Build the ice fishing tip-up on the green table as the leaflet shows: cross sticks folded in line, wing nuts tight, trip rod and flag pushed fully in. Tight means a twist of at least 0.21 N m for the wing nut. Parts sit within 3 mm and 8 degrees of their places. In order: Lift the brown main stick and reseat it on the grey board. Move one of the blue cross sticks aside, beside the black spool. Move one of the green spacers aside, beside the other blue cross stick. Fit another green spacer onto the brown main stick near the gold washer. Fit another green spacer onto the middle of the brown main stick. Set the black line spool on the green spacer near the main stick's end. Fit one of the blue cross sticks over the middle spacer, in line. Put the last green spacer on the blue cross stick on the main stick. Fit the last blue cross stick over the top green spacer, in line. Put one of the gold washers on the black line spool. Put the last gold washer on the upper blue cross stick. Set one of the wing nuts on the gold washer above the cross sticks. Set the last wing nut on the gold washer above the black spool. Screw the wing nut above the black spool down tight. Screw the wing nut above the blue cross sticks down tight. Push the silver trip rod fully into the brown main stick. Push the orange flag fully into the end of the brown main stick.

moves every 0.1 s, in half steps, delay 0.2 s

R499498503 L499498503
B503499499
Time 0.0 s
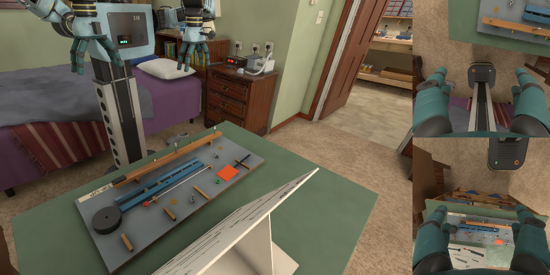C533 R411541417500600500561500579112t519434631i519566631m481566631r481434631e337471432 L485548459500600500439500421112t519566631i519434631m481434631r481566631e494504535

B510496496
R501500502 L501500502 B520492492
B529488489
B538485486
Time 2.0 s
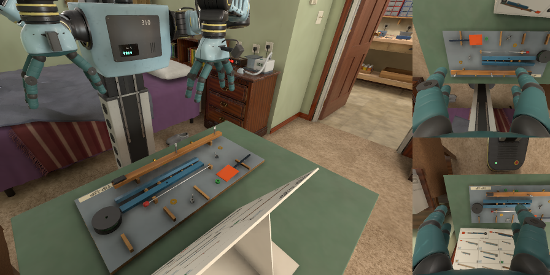C533 R420540357500600500573500568112t519434631i519566631m481566631r481434631e350471384 L500548387500600500427500432112t519566631i519434631m481434631r481566631e522504460

hold
hold
hold
Rt500504500i500496500m500496500r500504500 L494518507500492500500t500495500i500505500m500505500r500495500
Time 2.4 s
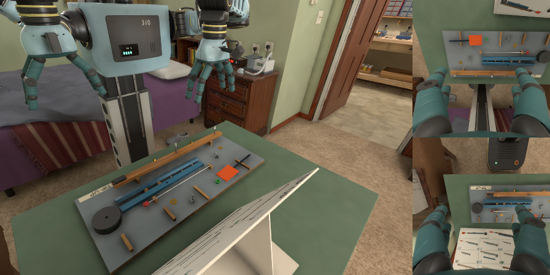C533 R421541356500600500573500568112t519434631i519566631m481566631r481434631e350471384 L500548387500600500427500432112t519566631i519434631m481434631r481566631e521504460

Rt500512500i500488500m500488500r500512500 L488542507500482500500t500488500i500512500m500512500r500488500
Rt500512500 L475572512500460500500t500488500i500512500m500512500r500488500
Rt500511500i500489500m500489500r500511500 L461592517500438500500t500489500i500511500m500511500r500489500
Rt500511499i500490499m500490499r500510499 L449602524498418501500t500489500i500511500m500511500r500489500
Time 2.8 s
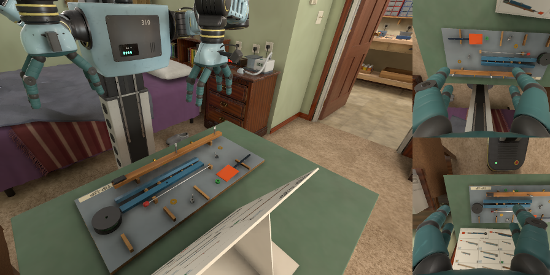C533 R420541357500600500573500568101t519442632i519559632m481559632r481441632e350471384 L499552387500600501431500428100t519558631i519441631m481441631r481559631e522505460

Rt500511500i500489500m500489500r500511500 L440606527498408501500t500489500i500511500m500511500r500489500
Rt500511500i500489500m500489500r500511500 L435606527498402501500t500489500i500511500m500511500r500489500
Rt500512500i500488500m500488500r500512500 L433606527500398500500t500489500i500511500m500511500r500489500
Rt500512500i500489500m500489500r500511500 L433606527500396500500t500489500i500511500m500511500r500489500
